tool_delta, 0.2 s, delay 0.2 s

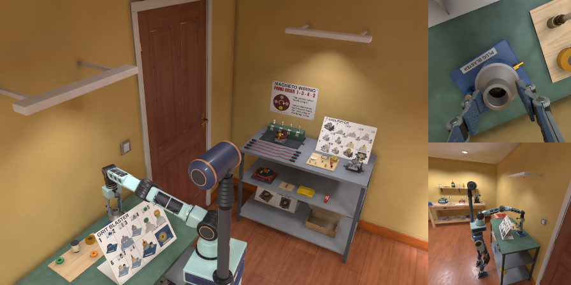R -574 1354 1615, -3 100 2, -66 0 -75, 58. Base. Camera 2307, 1 48 88, 100 -1 0

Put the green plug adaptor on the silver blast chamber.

R500501473499500475500 B500500500
